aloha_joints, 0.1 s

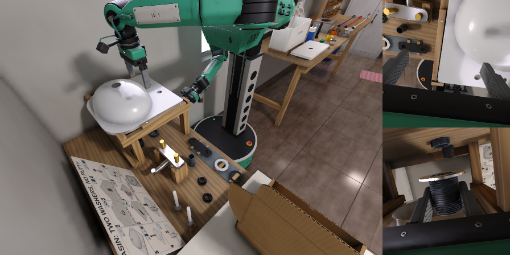R joints -28 -6 -30 112 108 30 59, 427 -33 116, 95 1 -31, 0 100 2, 38. L joints 105 21 -102 82 104 -85 58, 652 72 421, 0 0 -100, 0 -100 0, 110. Torso joints 705. Base. Camera 879 667 751, -43 -56 -70, -76 65 -5
[1.825, 0.368, -1.785, 1.423, 1.823, -1.489, 1.019, 1.00, -0.495, -0.098, -0.530, 1.950, 1.890, 0.522, 1.025, 0.35, 0.705, 0.000, 0.000, 0.000]

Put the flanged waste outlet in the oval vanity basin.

[1.825, 0.368, -1.785, 1.422, 1.823, -1.489, 1.018, 1.00, -0.524, -0.038, -0.604, 2.112, 2.043, 0.579, 0.848, 0.27, 0.704, 0.000, 0.000, 0.000]
